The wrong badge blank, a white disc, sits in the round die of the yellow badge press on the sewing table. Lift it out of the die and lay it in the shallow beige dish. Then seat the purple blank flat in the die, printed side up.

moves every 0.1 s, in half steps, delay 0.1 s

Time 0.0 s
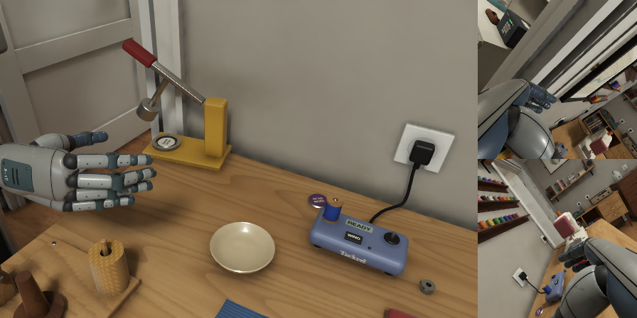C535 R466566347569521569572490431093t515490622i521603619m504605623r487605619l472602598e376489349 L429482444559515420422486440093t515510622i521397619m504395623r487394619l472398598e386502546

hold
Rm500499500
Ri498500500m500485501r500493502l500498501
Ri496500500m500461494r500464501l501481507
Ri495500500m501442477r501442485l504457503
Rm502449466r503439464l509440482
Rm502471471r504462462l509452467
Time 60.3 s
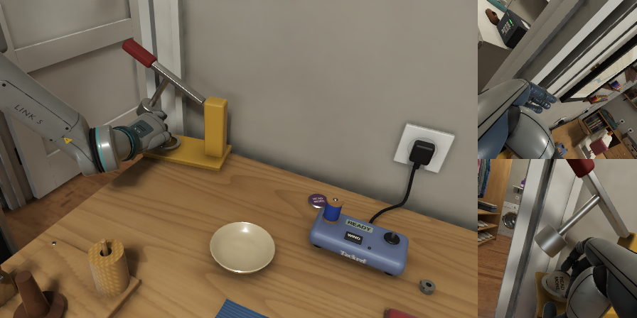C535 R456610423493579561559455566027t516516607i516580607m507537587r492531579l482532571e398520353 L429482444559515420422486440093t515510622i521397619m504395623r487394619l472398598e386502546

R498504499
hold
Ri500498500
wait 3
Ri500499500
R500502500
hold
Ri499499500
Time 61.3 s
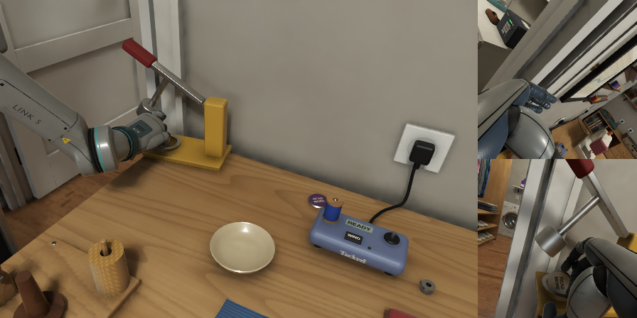C535 R456610423493579560560455566027t516516607i516579607m507537587r492531579l482532571e397520353 L429482444559515420422486440093t515510622i521397619m504395623r487394619l472398598e386502546

R500500500
hold
R500498500
Ri499500500
R500498500i500501500
R500496500
R500496500
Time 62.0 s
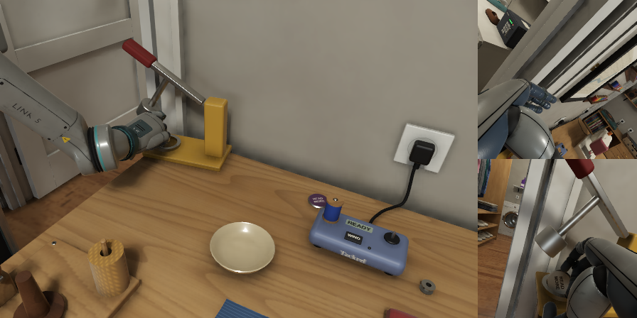C535 R456610423493580560560455567027t516516607i516579607m507537587r492531579l482532571e397519353 L429482444559515420422486440093t515510622i521397619m504395623r487394619l472398598e386502546

R500494500
R500494500
hold
hold
R507502508491500509500
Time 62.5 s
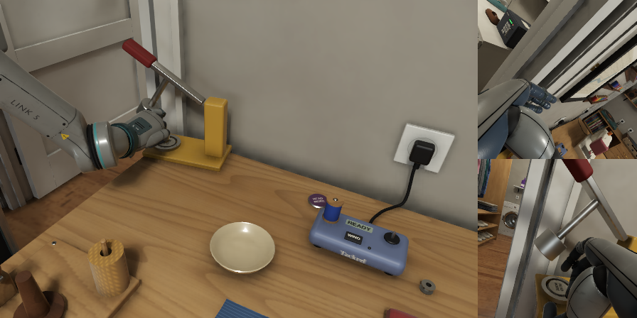C535 R456608423493580560560455567027t516516607i516580607m507537587r492531579l482532571e397518353 L429482444559515420422486440093t515510622i521397619m504395623r487394619l472398598e386502546

R514506516480500517500
R518508522474500521500
R518510522473500522500
R518510522473500522500
R518510522474500521500
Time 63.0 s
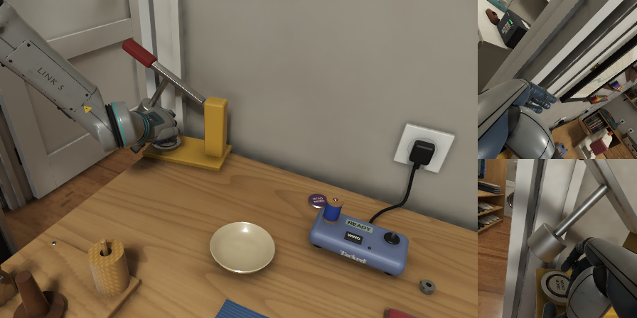C535 R459611427478587544565480573027t516516607i516580607m507537587r492531579l482532571e402512373 L429482444559515421422486439093t515510622i521397619m504395623r487394619l472398598e386502546

R517512520477500520500e511504572
R514514516480500517500
R508516511486500511500
R504516504493500505500
R502514501
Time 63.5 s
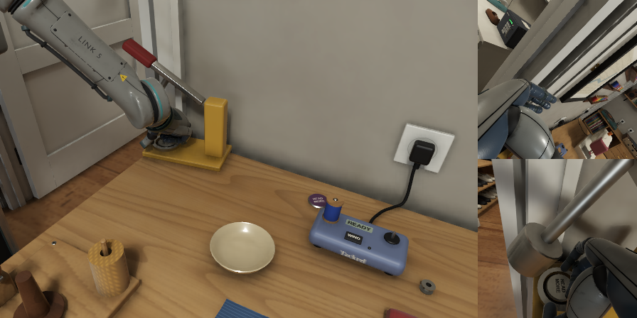C535 R462615430464589528566503575027t516516607i516580607m507537587r492531579l482532571e404514387 L429482444559515420422486439093t515510622i521397619m504395623r487394619l472398598e386502546

R500510500
R499506497
R497504496
R496504496i500502500
R496502496
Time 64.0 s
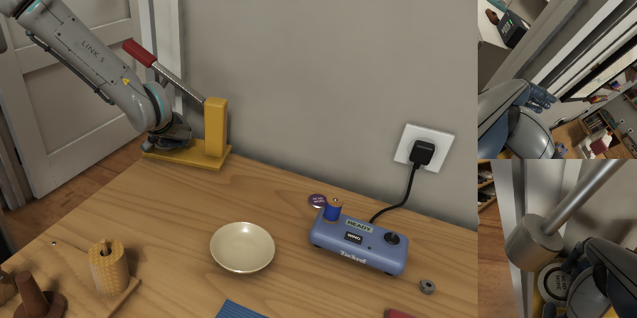C535 R462617430464589528566503575027t516516607i516579606m507537587r492531579l482532571e404515387 L429482444559515420422486440093t515510622i521397619m504395623r487394619l472398598e386502546

R496500496i499502500
R497498496
R499496497
R500494500
R503494504i500499500
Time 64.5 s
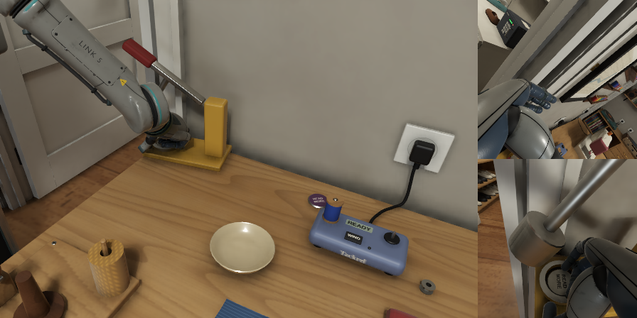C535 R461616429464589528566503575028t516516607i516581606m507537587r492531579l482532571e404514386 L429482444559515420422486440093t515510622i521397619m504395623r487394619l472398598e386502546

R504496506
R504502504
R503506504
R502508501
R499510497
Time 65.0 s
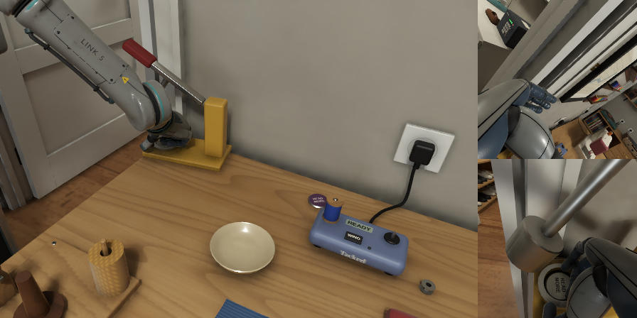C535 R462616430464589528566504575028t516516607i516580606m507537587r492531579l482532571e404515387 L429482444559515420422486440093t515510622i521397619m504395623r487394619l472398598e386502546

R497510496
hold
R498504499
R497506496
R496504496i500502501
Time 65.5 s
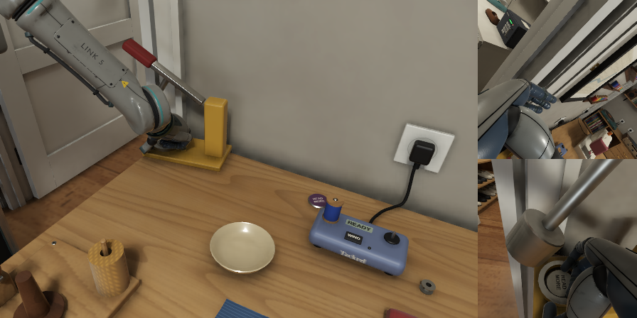C535 R462617429464589528567503575027t516516607i516579606m507537587r492531579l482532571e405515387 L429482444559515420422486440093t515510622i521397619m504395623r487394619l472398598e386502546

Ri499502501
R497504496
Ri499500501
hold
hold
R497502496
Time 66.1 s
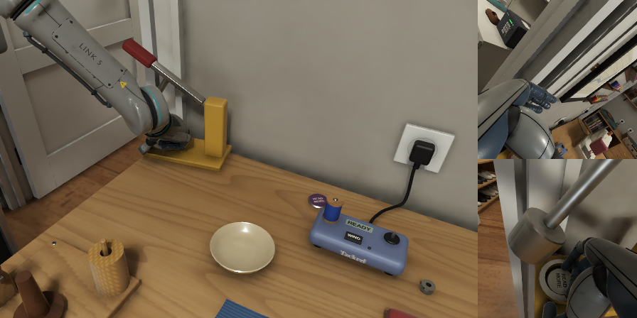C535 R461617429464589528567503575028t516516607i516581607m507537587r492531579l482532571e404515386 L429482444559515420422486440093t515510622i521397619m504395623r487394619l472398598e386502546

R497498496497500501500i500499501
R498496499496500504500i500498501
R500494500493500505500i500497500
R500494500493500505500
R500492500493500505500i500497500
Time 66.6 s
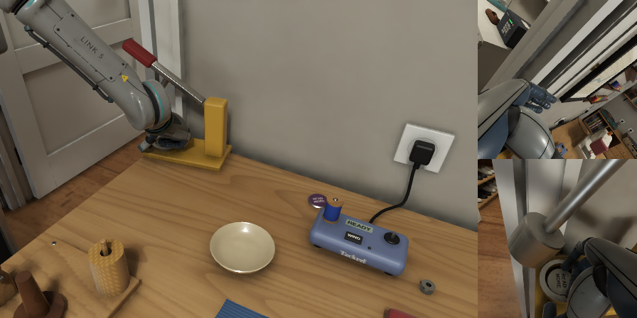C535 R461616429462589525566508574029t516516607i515582608m507537587r492531579l482532571e404514389 L429482444559515420422486440093t515510622i521397619m504395623r487394619l472398598e386502546

R500490500492500507500i500496499
R500490500495500506500
R498494499i500495499
R499494497499500502500
R497494496i500495499
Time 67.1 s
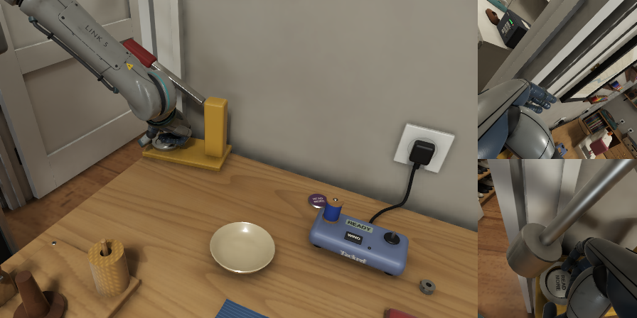C535 R461613429458588521566514574028t516516607i515581607m507537587r492531579l482532571e403513393 L429482444559515420422486440093t515510622i521397619m504395623r487394619l472398598e385502546

R497494496
R497494496
R498494495i501495498
R496494494
R496496496i501495499e497492492
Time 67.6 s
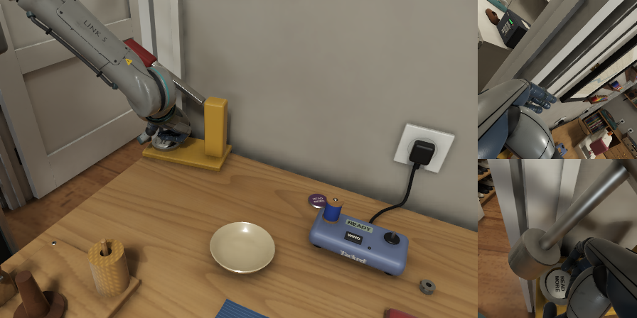C535 R461611428458588521566514574028t516516607i516580606m507537587r492531579l482532571e403511393 L429482444559515420422486440093t515510622i521397619m504395623r487394619l472398598e386502546

R496496496i500495499e497492492
R496496496497500501500e496492498
R496496496e497494501
R496496496499500502500
Ri500496500
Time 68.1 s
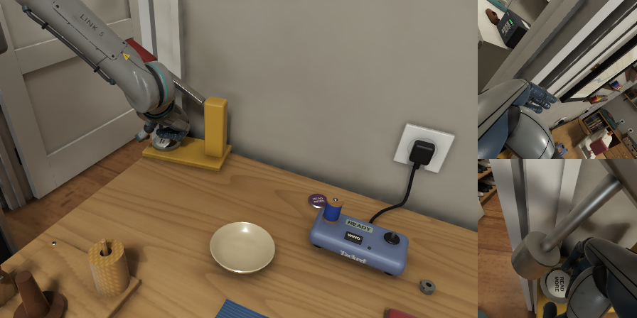C535 R460610427458588520566515574027t516516607i516579606m507537587r492531579l482532571e402509392 L429482444559515420422486440093t515510622i521397619m504395623r487394619l472398598e386502546

hold
Ri500497501
hold
hold
R497500496
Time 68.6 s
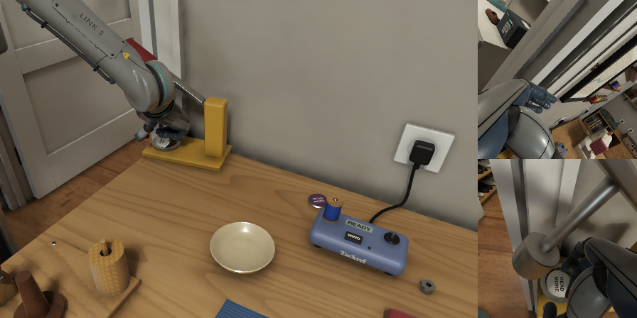C535 R460609427457588520566515574027t516516607i516580607m507537587r492531579l482532571e402509392 L429482444559515420422486440093t515510622i521397619m504395623r487394619l472398598e386502546

R496496496499500502500i500497500
R494496495
R496498496497500501500
R496498496
R496498496497500501500
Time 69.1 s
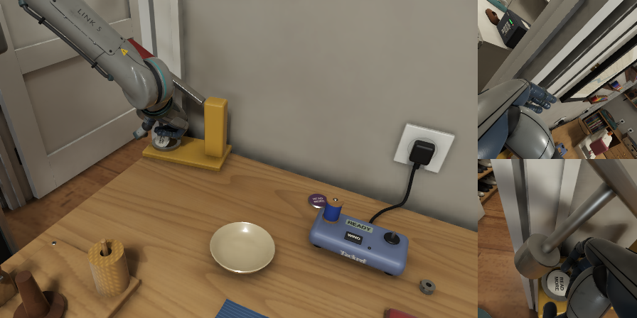C535 R459608426457588519566516574027t516516607i516580607m507537587r492531579l482532571e401507392 L429482444559515420422486440093t515510622i521397619m504395623r487394619l472398598e386502546

R496498496499500502500
R496498496499500502500
R497500496499500502500i500498499
hold
hold
